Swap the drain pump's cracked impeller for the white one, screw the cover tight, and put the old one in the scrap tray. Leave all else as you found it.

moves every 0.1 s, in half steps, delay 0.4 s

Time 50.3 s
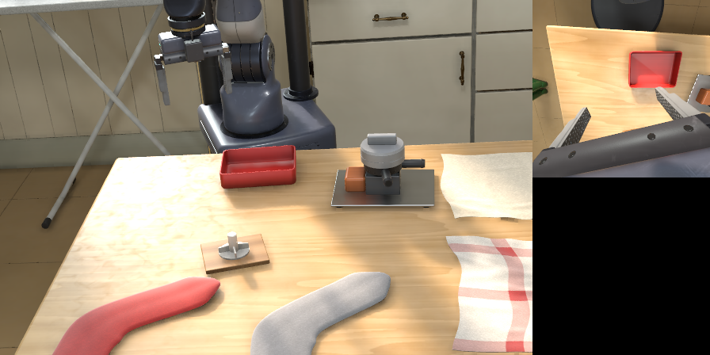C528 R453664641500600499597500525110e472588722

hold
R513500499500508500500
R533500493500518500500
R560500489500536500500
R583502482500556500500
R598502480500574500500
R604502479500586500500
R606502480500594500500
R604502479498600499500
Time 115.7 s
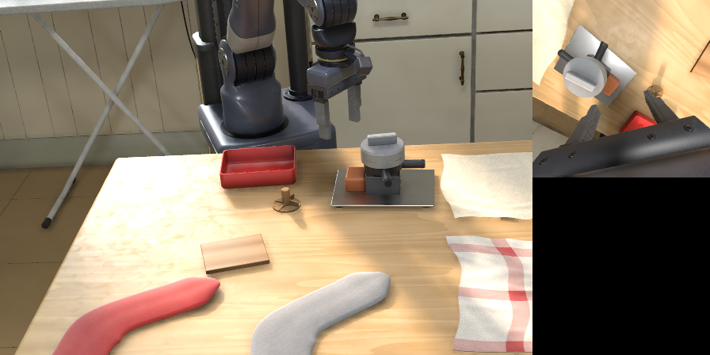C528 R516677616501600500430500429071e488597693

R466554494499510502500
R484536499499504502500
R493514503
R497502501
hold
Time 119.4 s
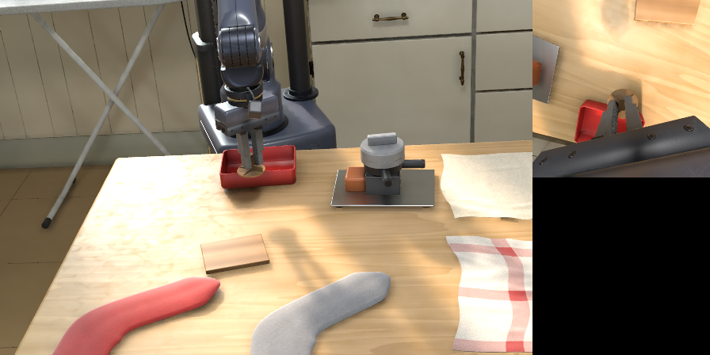C528 R477691623500600499414500449015e475594698

R501508524
hold
hold
R498500499
hold
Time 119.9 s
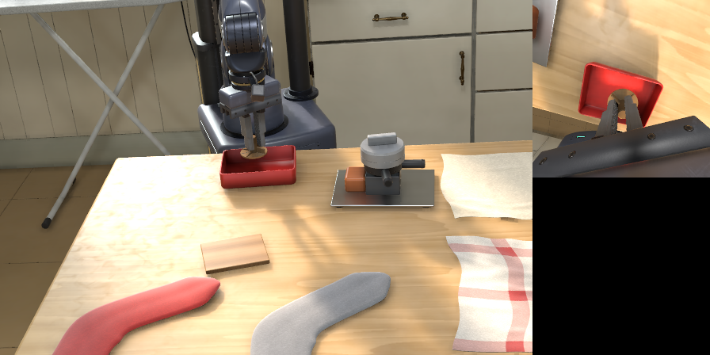C528 R478694644500600500414500449015e475589715

hold
R500526500
R500552500
R500554500
R499542502500500500527
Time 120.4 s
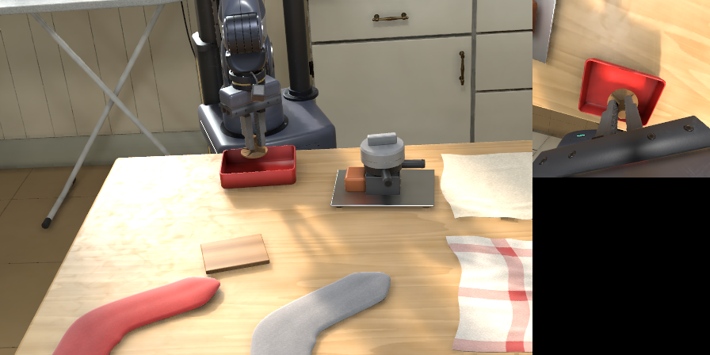C528 R478695645500600500414500449015e475589715

R499522502
hold
hold
R500500500
hold
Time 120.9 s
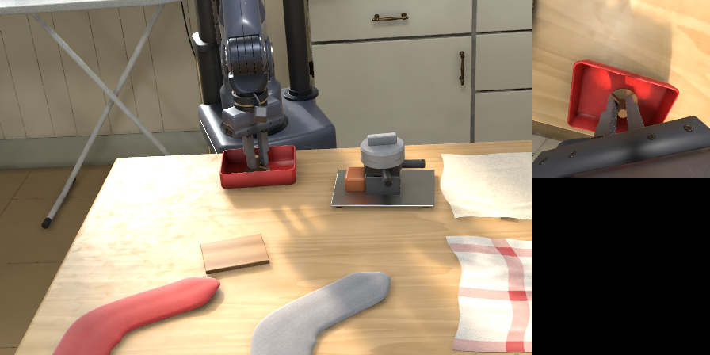C528 R478706645500600500414500449022e476591708

hold
hold
R498480503
R498458506
R500436512
R500424519500500500540
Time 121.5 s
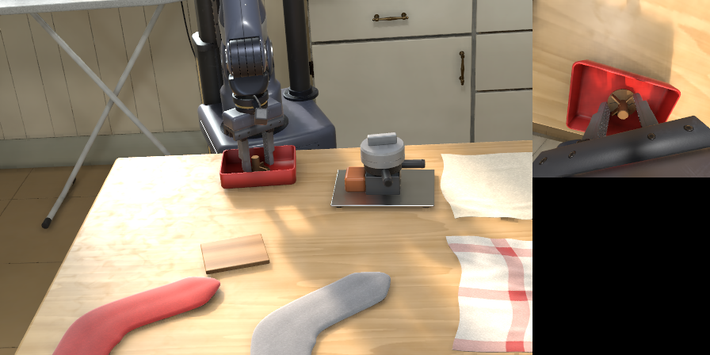C528 R478706645500600500414500449042e476591707

R497418534500500500540
R496422547500500500540
R496430554500500500540
R498440556500500500540
R498456544503500499540
